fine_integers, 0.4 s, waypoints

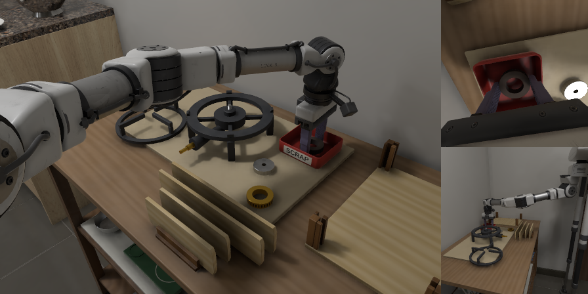R 899 11 802, -1 1 -100, -100 -4 1, 57. Base. Camera 242 -353 1329, 56 59 -59, 70 -71 -5
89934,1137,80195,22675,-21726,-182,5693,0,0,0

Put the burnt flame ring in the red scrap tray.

89875,1220,78995,22689,-21741,-153,4694,7,3,-1
